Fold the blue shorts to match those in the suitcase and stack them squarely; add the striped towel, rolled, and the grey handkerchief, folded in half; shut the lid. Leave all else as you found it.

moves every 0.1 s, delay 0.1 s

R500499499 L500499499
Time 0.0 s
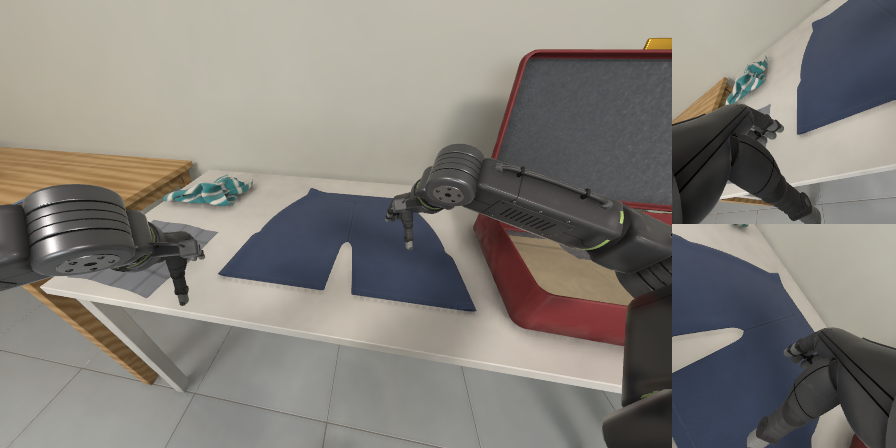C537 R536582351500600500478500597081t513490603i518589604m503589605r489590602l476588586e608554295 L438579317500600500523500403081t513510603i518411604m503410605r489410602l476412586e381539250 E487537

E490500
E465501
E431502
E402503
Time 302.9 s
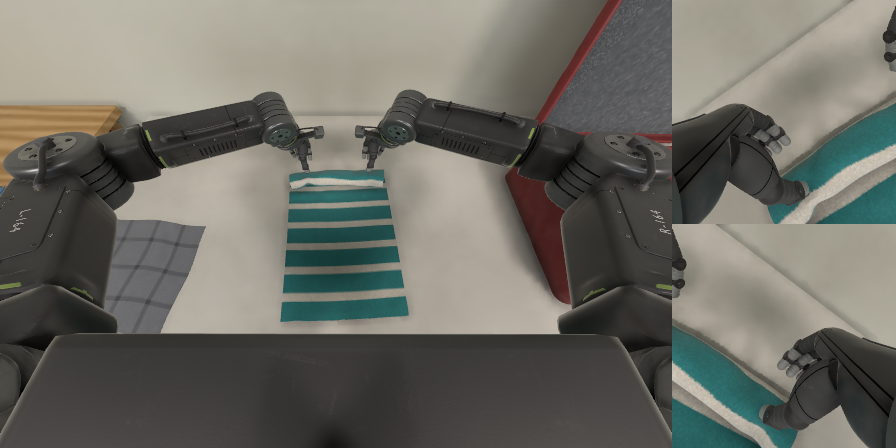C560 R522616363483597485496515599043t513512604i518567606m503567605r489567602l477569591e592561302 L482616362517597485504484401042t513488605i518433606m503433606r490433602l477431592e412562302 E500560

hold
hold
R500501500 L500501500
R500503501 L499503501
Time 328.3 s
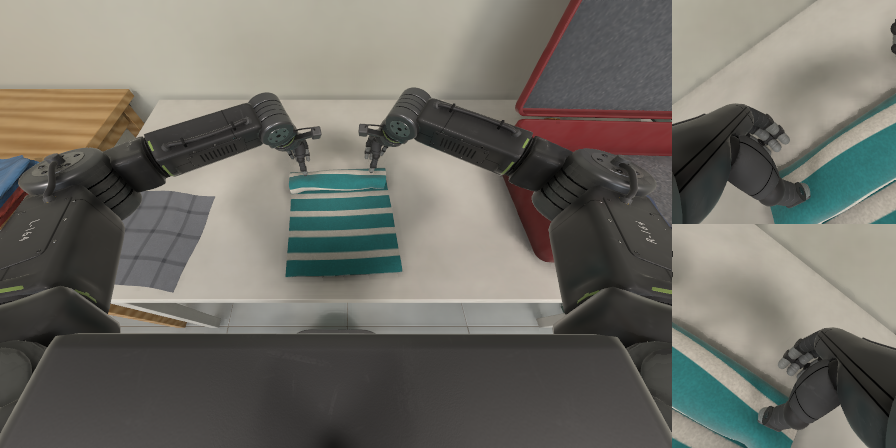C560 R524617365484597481495518598047t512510605i518568605m503569605r489569602l477571592e591567301 L480617362518597483505482402046t513490605i518431605m503431605r489431602l477429592e412567300 E500560

R499512502 L501512501498500500500
R500513501 L500512501
R501513500 L500512500499500500500
R501512499500500500500 L500512499
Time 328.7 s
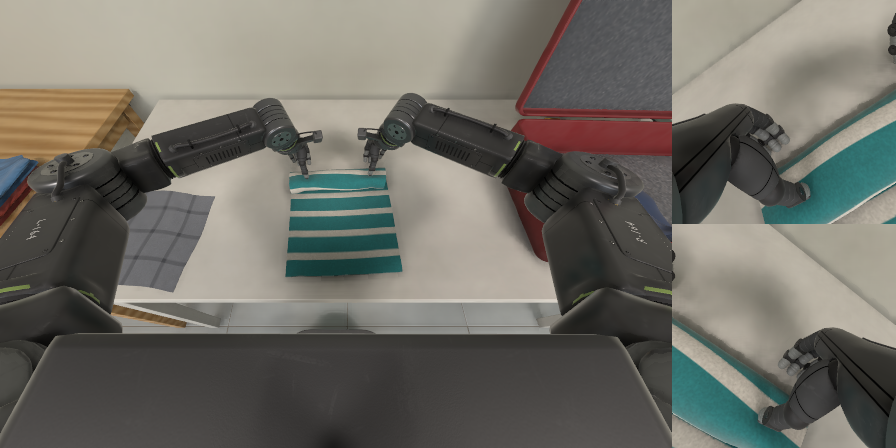C560 R524621365484597479494520598047t512510605i518568605m503569605r489569602l477571592e590569301 L481621362518597481505480402046t513490605i518431605m503431605r489431602l477429592e413568301 E500560

R500510499 L500511499
R500508498 L500509499
R500506499 L500506499
R500504499 L500504499
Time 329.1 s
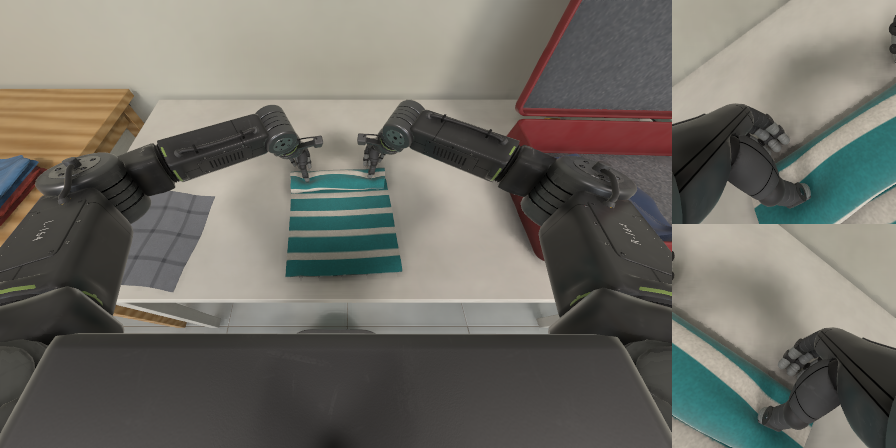C560 R524625365484596479494520598047t512510605i518568605m503569605r489569602l477571592e589571301 L481625362518596481505480402047t513491605i518431605m503431605r489431602l477429592e414570301 E500560

hold
Rt500500499
hold
Lt499498500
hold
Rt499503501i500497500m500497500r500497500l500498500 Lt500497500i500503500m500503500r500503500l500503500
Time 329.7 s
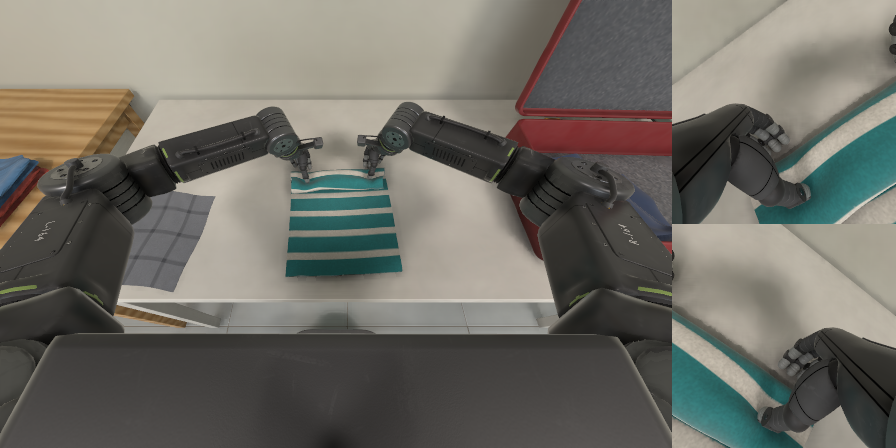C560 R524625366484596479494520598047t513510604i518568605m503569605r489569602l477571592e589571301 L481625362518596481505479402047t513491605i518431605m503431605r489431602l477429592e414570301 E500560

R499500498499500500500t499506501i500495500m500495500r500495500l500496500 Lt500495500i500505500m500505500r500505500l500505500
R499501498498500500500i500495500m500495500r500495500 L500501498499499500500i500505500m500505500r500505500l500505500
R499501497497500500500i500495500m500495500r500495500l500497500 L500501497497499500500t500495500i500505500m500505500r500505500l500505500
R500501497497500500500t500505500i500494500m500495500r500495500l500496500 L501501497496500500500i500505500m500505500r500506500l500505500
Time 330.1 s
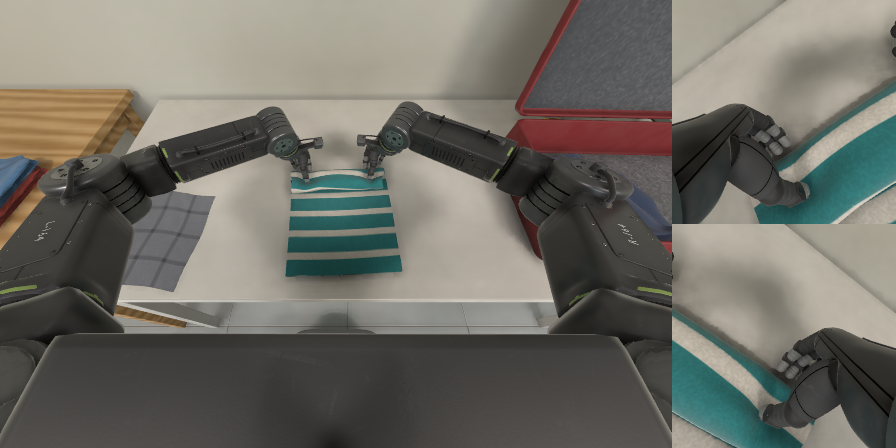C560 R524626365484596478494522597039t513513605i518563606m503564605r489564602l477567592e589571302 L481625362518596480506479402040t513489605i518436605m503436605r489436602l477434592e414570301 E500560

R500500497496500500500i500494500m500495500r500495500 L501501498496500500500t500495500i500505500m500505500r500506500l500505500
R500500497495500500500t500505500i500494500m500495500r500495500l500496500 L501500498495500500500t500495500i500504500m500505500r500506500l500505500
R500500497494500500500t500506500i500494500m500495500r500495500l500496500 L500500497494500499500t500495500i500504500m500505500r500506500l500505500
R500500497493500499500t500506500i500494500m500495500r500495500l500496500e493495505 L500500497493500499500t500494500i500504500m500505500r500506500l500505500
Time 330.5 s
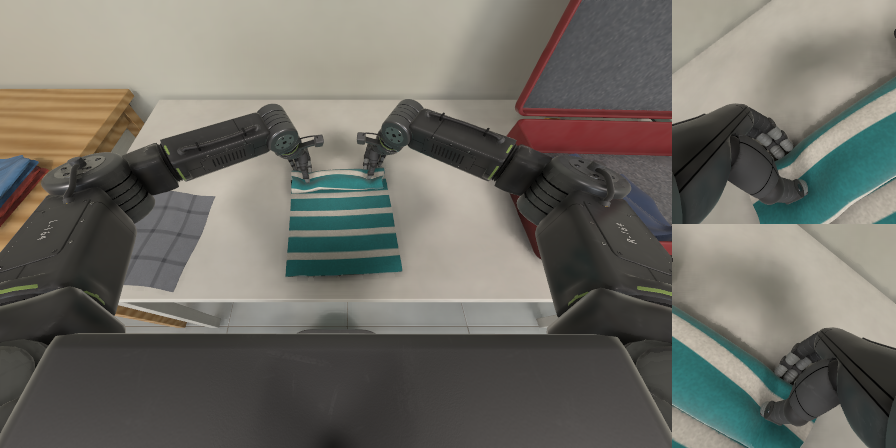C560 R524626364484595473494526596029t513516605i518556606m503558605r489558602l477563592e588571302 L481626361518595475506474404031t512486605i518442605m503442605r489443603l477441592e415570302 E500560

R501501497492500499500t500507500i500494500m500495500r500495500l500496500 L500501497493500499500t500494500i500504500m500506500r500506500l500505500
R500501497491500499500t500508500i500493500m500495500r500495500l500495500 L500501498491500500500t500493500i500504500m500506500r500506500l500505500
R500501497489500499500t500508499i500493499m500495500r500495500l500495500 L500501498489500500500t500493499i500505500m500506499r500506499l500505500
R500501497488500499500t500510499i500492499m500494500r500495500l500494500e486494508 L500501498488500500500t500492499i500505500m500507499r500507499l500505500e512494507
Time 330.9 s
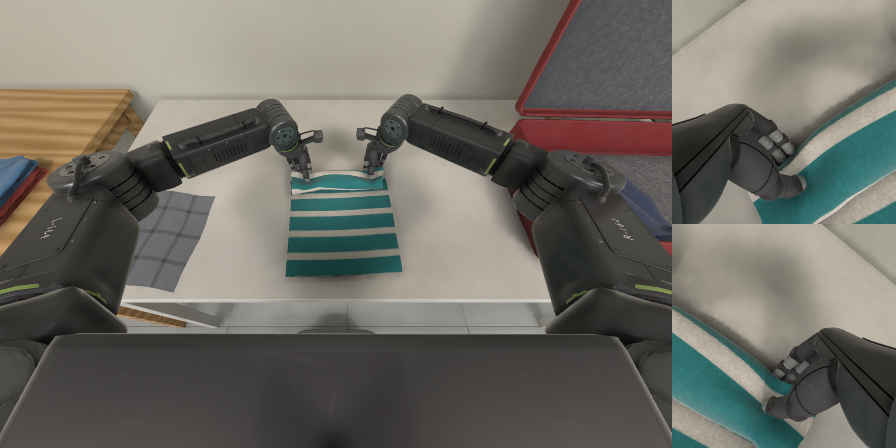C560 R524626363485592464495535593019t513520606i518550606m503552606r489552602l477557592e586570303 L481626361519592467505465406022t512482605i518447605m503448606r489450603l477447592e416570302 E500560

R500500497489500500500t500505499i500492499m500494500r500495500l500494500 L500500497489500499500t500492499i500505500m500506499r500506500l500505500
R500500497492500500500i500493499m500494499r500495500l500494500e490492507 L500499497492500499500i500506500m500505500r500505500l500505500e508490507
R500500497495500500500i500493498m500494499r500494500l500494500 L500499498495500500500t500493500i500506500m500506500r501505500l500505500
R501499498m500494499r500494500l500494500 Lt500493500i500507500m500506500r501505500l501505500e504491504
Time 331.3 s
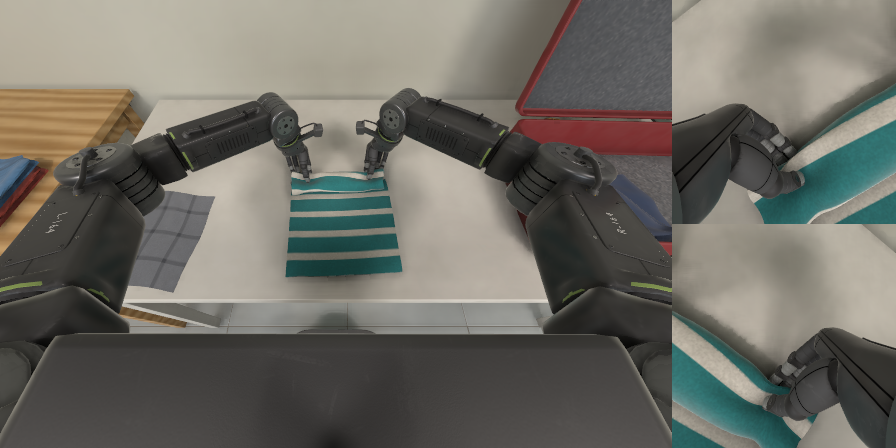C560 R524626362485588454495546589011t513521606i518543606m503545606r489546602l477549592e583568305 L481626359520588456505454411013t513478605i518452606m503454606r489457602l476453592e419568304 E500560

Rm500494500r500494500l500494500 L500499499t500497499i500508499m500507499l501506500
Rt500508499i499500500m500499500l500493499 Li500508498m500507499
R500500499t500515497i499496499m500498498 Lt500489498i499505498m500504498
Rt501523494i498492497m501496497 Lt501481496i499506498m501504497
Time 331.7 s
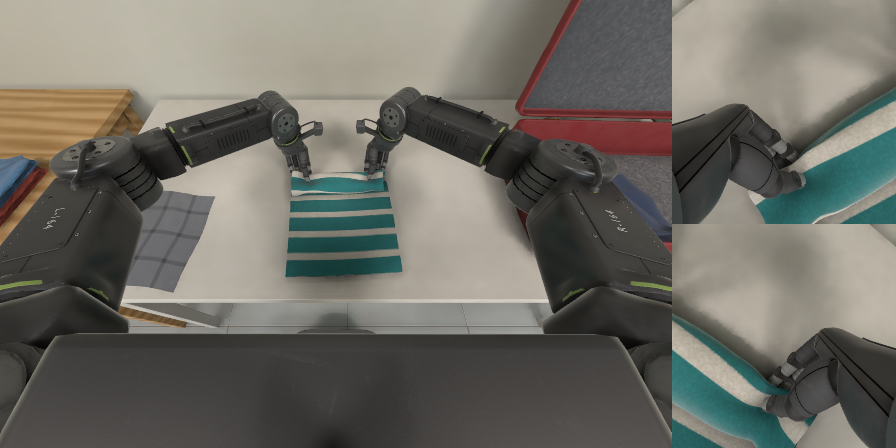C560 R524626362485587453495547588009t513521606i518543606m503542606r489539603l476541592e582567306 L481626359520587455505453412009t513480605i518458605m503459607r490461603l477460592e420566305 E500560

Rt501525491i498488495m501494496 Lt501474493i498509496m501505496
Rt501523492m501493497 Lt502474491i499510495m501507496
Li499512495
Lt502476492
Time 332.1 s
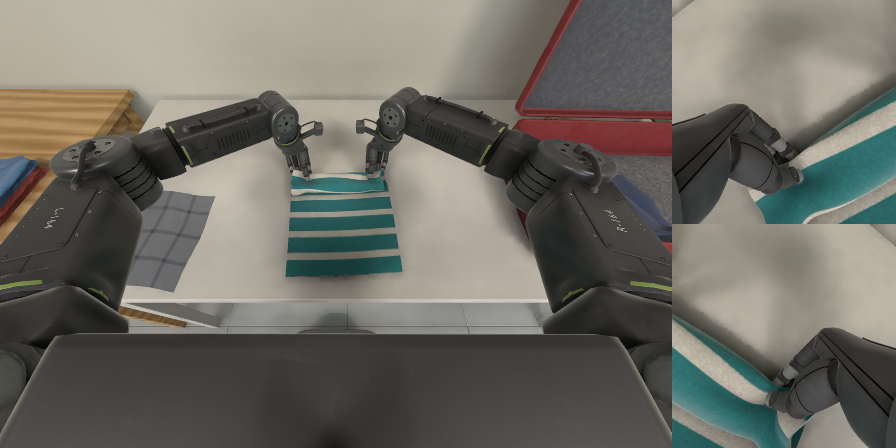C560 R524626362485587453495547588005t513525605i514542605m504542606r489539603l476540591e582567306 L481626360520587455505453412005t513475605i519456606m503458606r490461603l477460592e420566305 E500560

Rt502523492 Li497512495
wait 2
R500499502 L500499502
R500498505501501499500 L500498506501500500500
R500496510 L500497511
R500495513502501500500 L500496515502501500500
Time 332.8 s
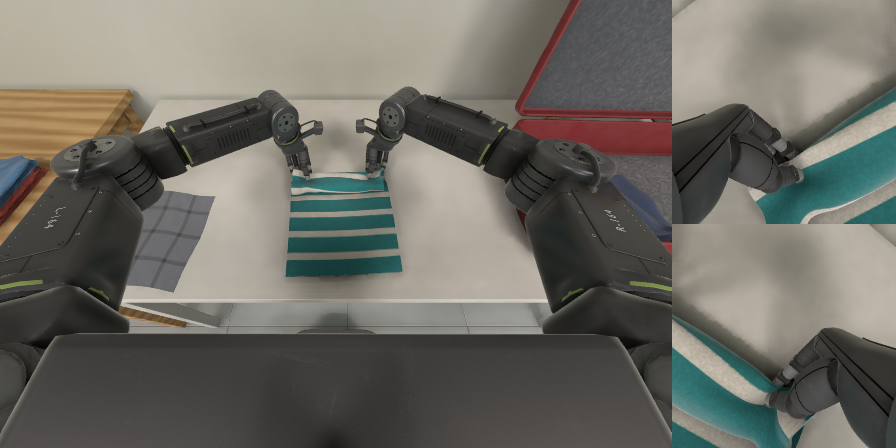C560 R524626363485587453495547588005t513525605i514542605m504542606r489539603l476540591e581567306 L481625360520587455505453412005t513475605i519456606m503458606r490461603l477460592e420565305 E500560

R500494515503501500500i502488495 L500495517503501500500
R500494516504501500500 L500494518504501500500
R500493518506500500500 L500493519505500500500
R499492520507500500500 L499492520507500500500
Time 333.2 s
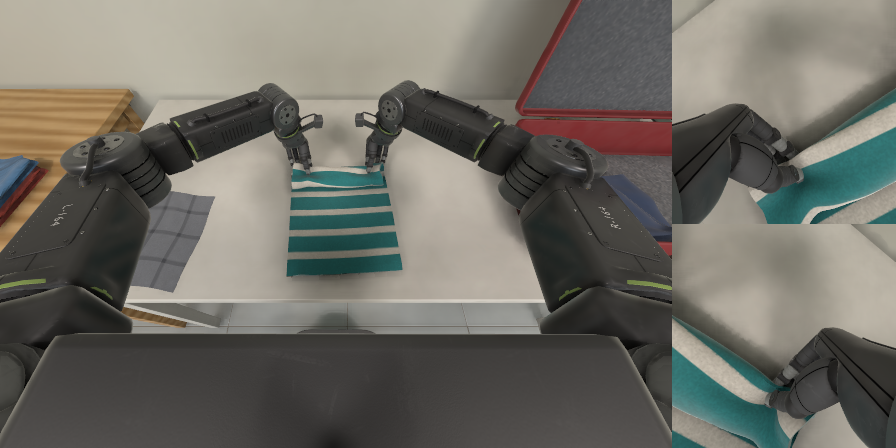C560 R524624368485588455496545589005t513525605i514542605m504542606r489539603l476540591e579566307 L481624366519588457504455411005t513474605i519456606m503458606r490461603l477460592e423565306 E500560

R499491519508500500500 L499491519508500500500
R499491516509500500500 L499491516509500500500
R500490509512500500500 L499490509512500500500
R500489502515500501500 L499489501515500501500
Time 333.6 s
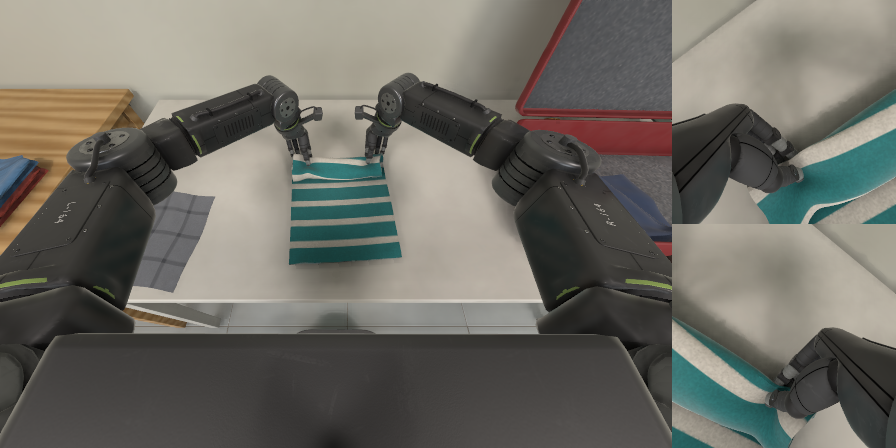C560 R523622374485591462496538593005t513525605i514542605m504542606r489539603l476540591e576565308 L481622372519591464504462408005t513474605i519456606m503458606r490461603l477460592e425564307 E500560

R501488495518500501500 L500488495518500501500e478494493
R500488490519500501500e530497489 L500487490520500501500t501477492e475494490
R500488487520500501500m500493496e529497487 L501488487520500500500e474495490
R500490485520500501500 L501490485520500500500e477500489
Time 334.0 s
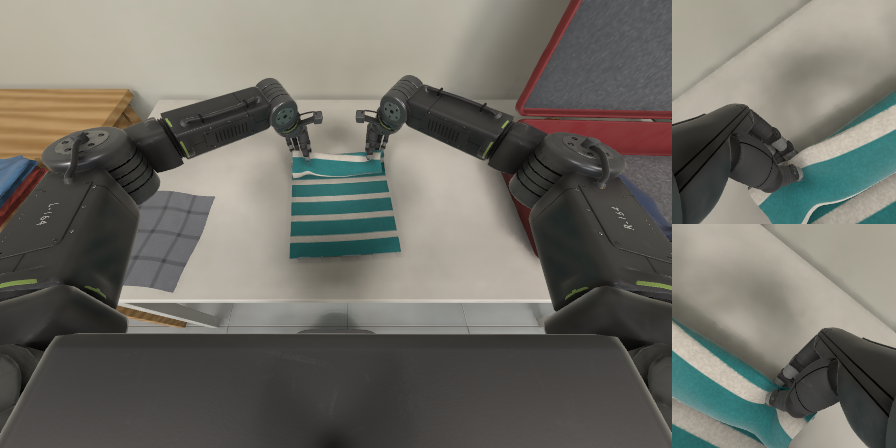C560 R523619375484597479496520598005t513526605i514543605m504542606r489539603l476540591e583564305 L480619373518597481505480402005t514473605i519455606m503457607r490461603l477460592e419562305 E500560

R500491483520500501500 L501491483520500500500
R501493481520500502500 L501493481520500501500
R501494479520500502500 L501494479520500501500
R501495477520499501500 L501495478520500500500
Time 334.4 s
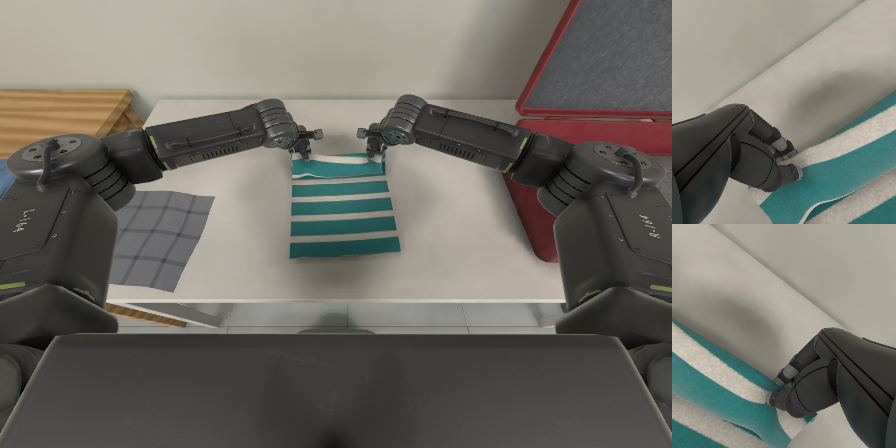C560 R524616371484599502496498600004t513527605i514543606m502543606r489539603l476540591e592565301 L481616369517598503505502400004t514473605i519455606m503457607r490461603l477460592e411563301 E500560

R500496476520499501500 L501496477520500500500
R500498476520500501500 L501499476520500500500i497514494
R500501476519500501500 L501501476520500501500
R501503477519500501500 L501504477519500501500e493517489
